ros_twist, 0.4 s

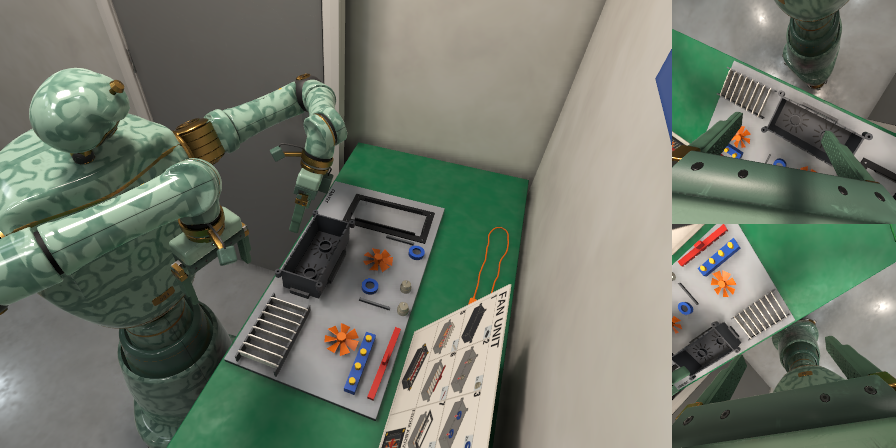R 411 32 301, 0 0 -100, 0 -100 0, 110. L 356 292 230, -7 -36 -93, -51 81 -28, 110. Camera 887 -198 918, -46 53 -71, 76 65 -1

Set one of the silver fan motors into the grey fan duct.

right_twist: {linear: {x: 0.000, y: 0.000, z: 0.000}, angular: {x: 0.00, y: 0.00, z: 0.00}}
right_gripper: {position: 0.110}
left_twist: {linear: {x: 0.027, y: 0.083, z: -0.004}, angular: {x: 0.52, y: -0.12, z: -0.11}}
left_gripper: {position: 0.110}
